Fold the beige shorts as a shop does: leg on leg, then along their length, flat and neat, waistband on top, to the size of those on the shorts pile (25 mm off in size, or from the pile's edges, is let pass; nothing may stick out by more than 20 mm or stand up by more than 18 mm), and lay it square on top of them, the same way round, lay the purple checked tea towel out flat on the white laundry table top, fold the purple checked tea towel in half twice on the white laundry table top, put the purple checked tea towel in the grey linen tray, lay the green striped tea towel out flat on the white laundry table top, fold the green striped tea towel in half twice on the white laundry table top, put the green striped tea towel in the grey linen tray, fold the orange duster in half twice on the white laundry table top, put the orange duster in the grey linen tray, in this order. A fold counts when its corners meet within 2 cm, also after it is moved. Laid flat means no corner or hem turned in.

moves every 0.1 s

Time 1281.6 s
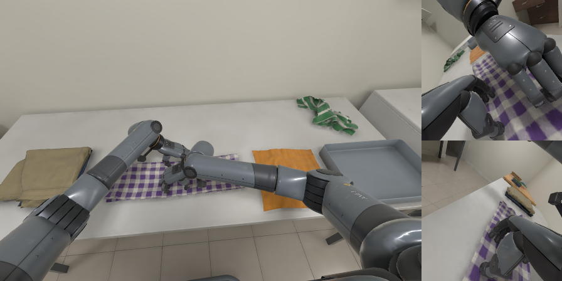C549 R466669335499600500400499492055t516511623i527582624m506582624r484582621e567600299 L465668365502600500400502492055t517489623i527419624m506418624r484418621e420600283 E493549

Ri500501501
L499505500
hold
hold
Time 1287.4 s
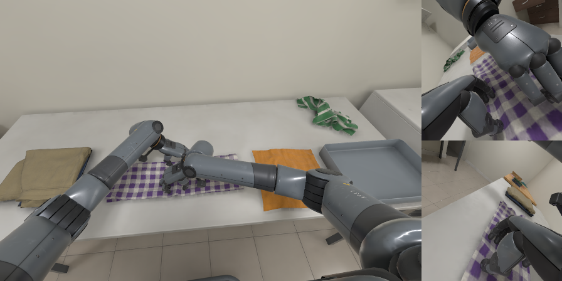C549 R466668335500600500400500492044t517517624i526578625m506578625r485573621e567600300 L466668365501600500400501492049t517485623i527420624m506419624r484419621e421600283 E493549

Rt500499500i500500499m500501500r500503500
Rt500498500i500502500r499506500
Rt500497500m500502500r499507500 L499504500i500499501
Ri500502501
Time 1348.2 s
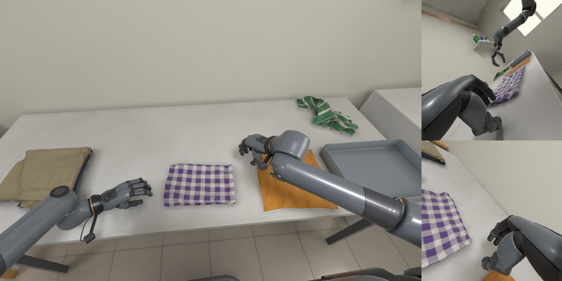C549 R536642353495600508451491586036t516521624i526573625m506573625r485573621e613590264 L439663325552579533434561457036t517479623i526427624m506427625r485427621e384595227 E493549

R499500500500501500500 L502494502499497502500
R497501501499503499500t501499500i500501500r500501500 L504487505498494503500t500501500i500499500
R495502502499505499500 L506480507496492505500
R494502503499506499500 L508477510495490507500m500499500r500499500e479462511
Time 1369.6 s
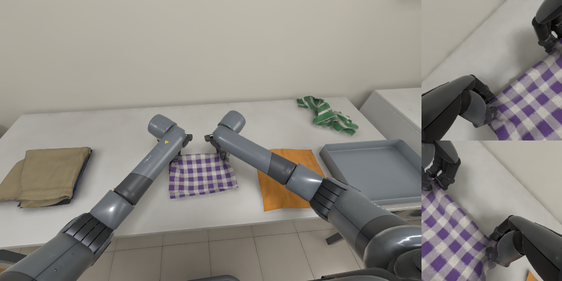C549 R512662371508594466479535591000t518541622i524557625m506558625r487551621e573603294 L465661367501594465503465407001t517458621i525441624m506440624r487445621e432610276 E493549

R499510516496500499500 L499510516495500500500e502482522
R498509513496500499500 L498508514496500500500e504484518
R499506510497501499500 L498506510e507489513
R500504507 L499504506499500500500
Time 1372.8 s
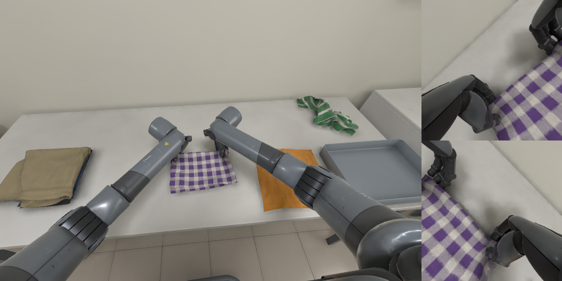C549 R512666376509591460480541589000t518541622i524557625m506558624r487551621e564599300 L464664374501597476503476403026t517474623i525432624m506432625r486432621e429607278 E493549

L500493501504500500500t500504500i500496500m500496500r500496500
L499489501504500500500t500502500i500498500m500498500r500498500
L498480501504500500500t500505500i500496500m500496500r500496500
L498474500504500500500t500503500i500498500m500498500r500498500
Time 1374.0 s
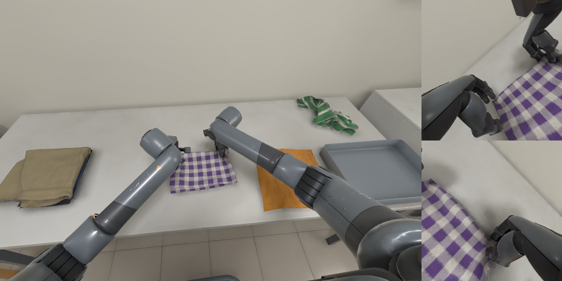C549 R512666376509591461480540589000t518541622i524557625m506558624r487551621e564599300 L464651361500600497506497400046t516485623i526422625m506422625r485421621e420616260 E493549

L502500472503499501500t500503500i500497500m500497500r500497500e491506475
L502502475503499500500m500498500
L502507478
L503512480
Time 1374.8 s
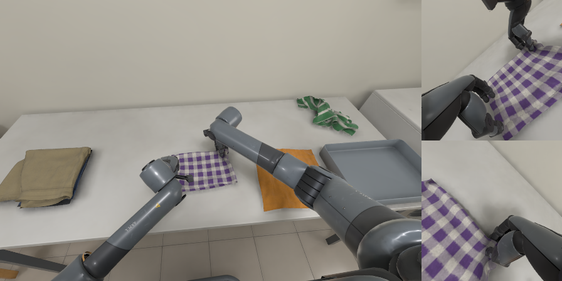C549 R512666376509591460480541589000t518541622i524557625m506558624r487551621e564599300 L466658343500600502508502400052t516487623i527419625m506419625r484419621e417619243 E493549

hold
L500501499
hold
hold
L502501501
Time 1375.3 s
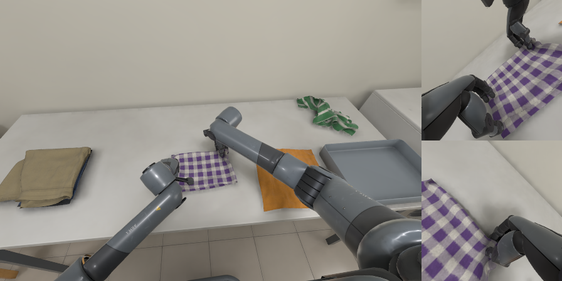C549 R512666376509591461480541589000t518541622i524557625m506558624r487551621e564599300 L466660343500600501508501400052t516487623i527419625m506419625r484419621e417620242 E493549

L504503501
L505505502
L505505503
L505506502
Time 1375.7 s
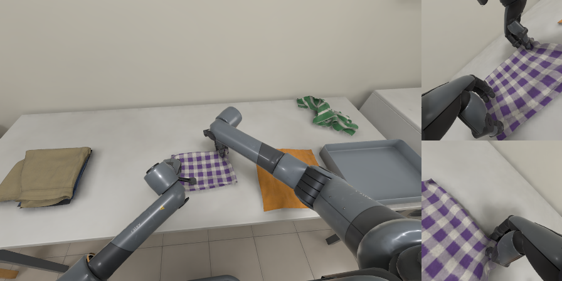C549 R512666376509591461480541589000t518541622i524557625m506558624r487551621e564599300 L468662344500600501508501400052t516487623i527419625m506419625r484419621e419620244 E493549

L504507501
L503507501501499500500
L501507501
L500507500
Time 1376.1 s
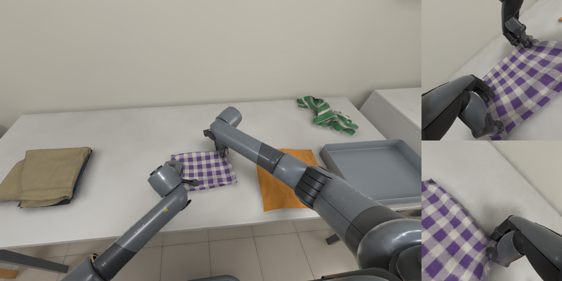C549 R512666376509591461480541589000t518541622i524557625m506558624r487551621e564599300 L469665344500600502509502400052t516487623i527419625m506419625r484419621e420621244 E493549

L500506500
L500505500
L500503500
hold
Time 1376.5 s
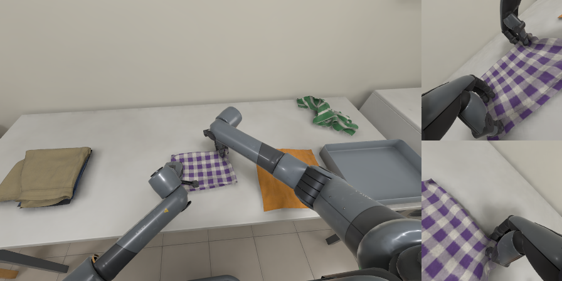C549 R512666376509591461480541589000t518541622i524557625m506558624r487551621e564599300 L469667344500600502509502400052t516487623i527419625m506419625r484419621e420621243 E493549

L500500499
hold
L500500500
Lt501499500r500502500
L500500501t501495500i500503500m500501500r501506500
Lt501491500i500505500m500503500
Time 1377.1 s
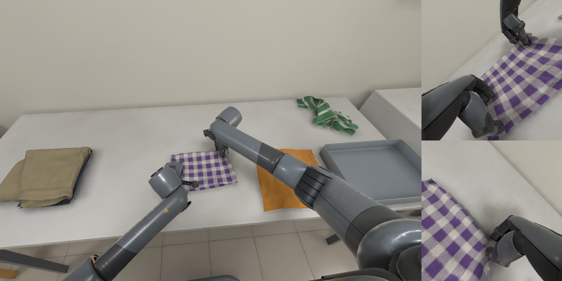C549 R512666376509591461480541589000t518541622i524557625m506558624r487551621e564599300 L469667344500600502509502400051t517486623i527419625m506419625r485421621e420621243 E493549

L500499502t501487498i499507499m500504499
Lt501484497i499509499m500506499r500503500
L500500502i499507499m500506499r500504500
L499500502t500495500r500505500
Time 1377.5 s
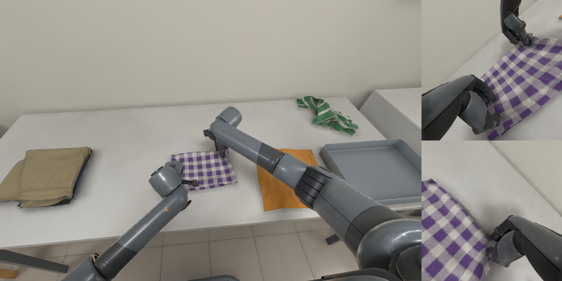C549 R512666376509591461480541589000t518541622i524557625m506558624r487551621e564599300 L469667345500600502509502400027t518470621i526429624m506425624r485426621e421621244 E493549

Lt499500501i500502500m500503500r500505500
L500500501499500501500t499503501r500504500
L500500502t499504501i500499501r500501500
L500500502t500506501m500501501r500499500
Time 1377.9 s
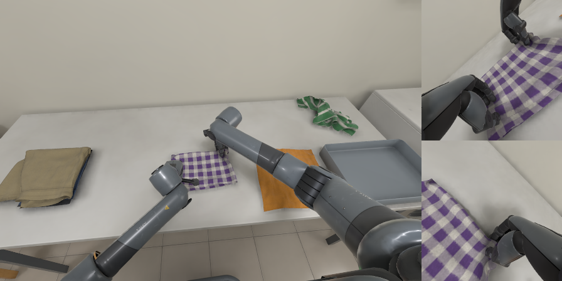C549 R512666376509591461480541589000t518541622i524557625m506558624r487551621e564599300 L469667346499600501508501400026t517471622i526430624m506428624r485431621e421621245 E493549

L500500502t500507502i500498501r500497500
Lt500504501i500501500r500499500
L500500501t500498500r500504500
L499500502t500492498i500504499m500501499
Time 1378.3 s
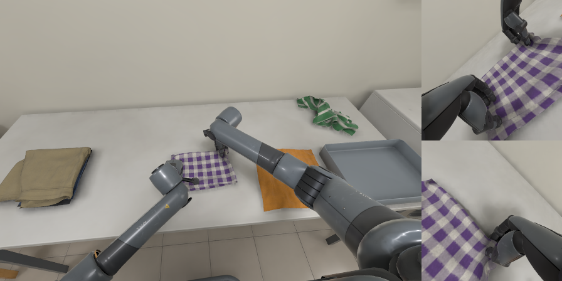C549 R512666376509591461480541589000t518541622i524557625m506558624r487551621e564599300 L469667346499600501509501400031t517477624i526430624m506428625r485430621e421620246 E493549

Lt501488498i500505499m500502499
L500499501t501489498i500505499m500503499r500502500
L500499501
Li500502500m500502500r500502500
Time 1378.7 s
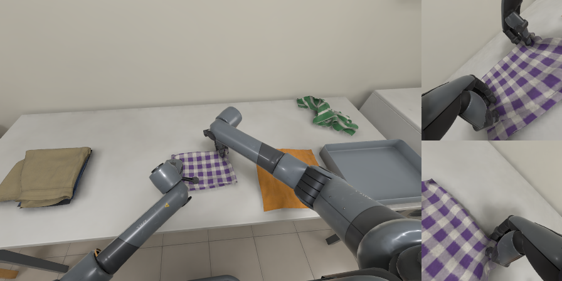C549 R512666376509591461480541589000t518541622i524557625m506558624r487551621e564599300 L469667347499600501509501400015t518465621i525435623m506431624r486434621e421620246 E493549

L500500500t499501500r500502500
Lt499503501r500503500
Lt499505502i500499501
L500501500t500505502i500498501m500500501
Lr500501500
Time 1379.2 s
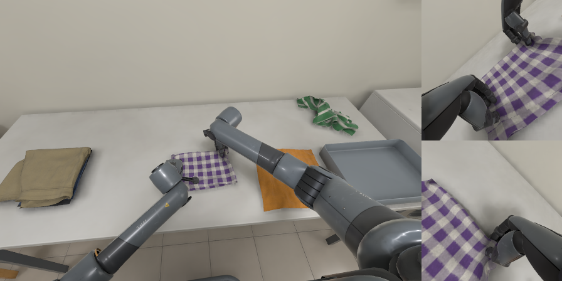C549 R512666376509591461480541589000t518541622i524557625m506558624r487551621e564599300 L469667347499600501509501400019t517469623i525434624m506432624r486437621e421620246 E493549

L500502500r500501500
Lt500501500m500501500r500501500
Lr500499500
Lt499502500i500501500m500502500r500497500
Lt499503500m500503500
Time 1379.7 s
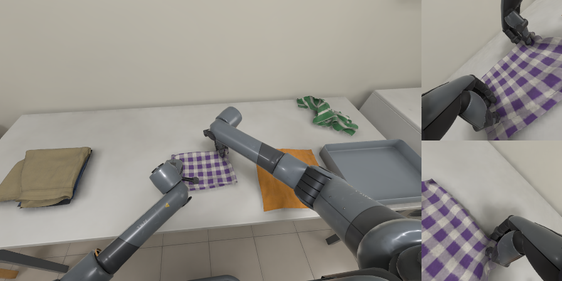C549 R512666376509591461480541589000t518541622i524557625m506558624r487551621e564599300 L469667347499600501508501400020t517469623i525434624m506433624r486437621e421620246 E493549

Lt500501500i500502500r500499500
Lt500499500i500501500m500500499r500503500
Lt501494499i500502499m500500499
Lt501493498i500503499m500501499r500503500
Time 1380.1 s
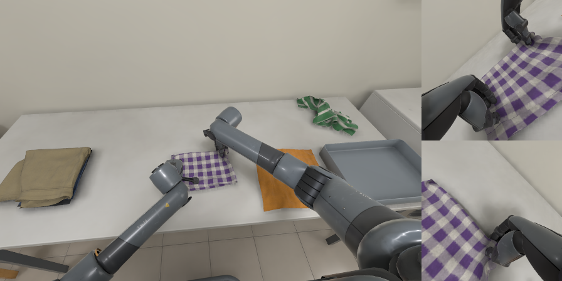C549 R512666376509591461480541589000t518541622i524557625m506558624r487551621e564599300 L469667347499600501508501400018t517470623i525436624m506435624r486437621e421620246 E493549

Lm500501500
Lt500496499
hold
hold
Lm500501500r500501500
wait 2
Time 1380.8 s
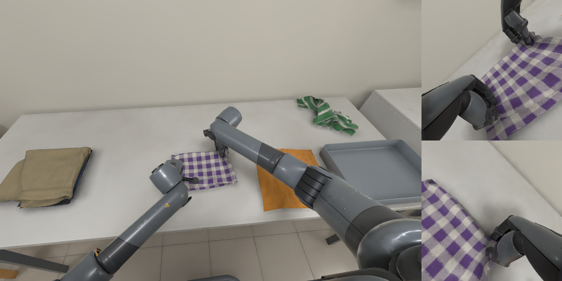C549 R512666376509591461480541589000t518541622i524557625m506558624r487551621e564599300 L469667347499600501508501400010t518463621i525439623m506435624r486439621e421620246 E493549

Lt500499500m500501500
Li500501500
hold
Lm500501500r500501500
hold
hold
Lt500499500m500501500
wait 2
Li500501500r500501500
L500498500t500501500r500500501
L500492500t499505501i500498501r500498500e495498502
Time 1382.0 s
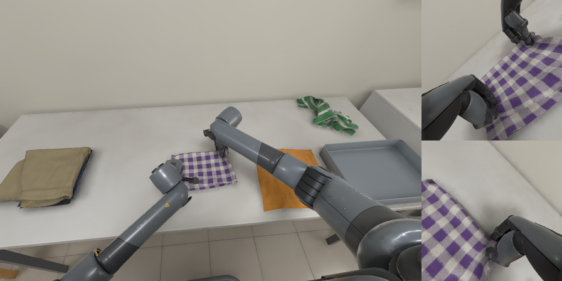C549 R512666376509591461480541589000t518541622i524557625m506558624r487551621e564599300 L469667347499600501508501400006t518461621i525440623m506436624r486441621e421620246 E493549

L500489500501501500500t499511502i501494501m500497500r499493500
L500491500t499511502i501493501m500496500r499492500
L500494499502500500500t500510501i501493500m500495500r499492500
L500495500503500500500m500496500
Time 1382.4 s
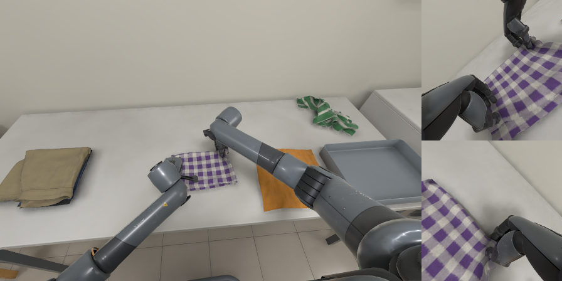C549 R512666376509591460480541589000t518541622i524557625m506558624r487551621e564599300 L469663347499600503508503400022t517472623i525433624m506433624r486433621e420620246 E493549

L499497500503500500500t500505500i500496500m500496500r500496500
L499498501503500500500t500504500i500497500m500497500r500497500
L499498501503500500500t500505500i500495500m500495500r500495500
L499498500502500500500
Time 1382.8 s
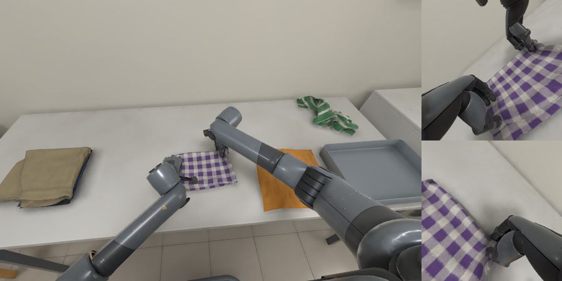C549 R512666376509591461480541589000t518541622i524557625m506558624r487551621e564599300 L469662348499600507508507401031t517477623i526430624m506429624r485429621e419620245 E493549

L499499500502500500500t500505500i500495500m500495500r500495500
L499499501503500500500
L500499501503500500500t500505500i500496500m500496500r500496500
L500500500503500500500
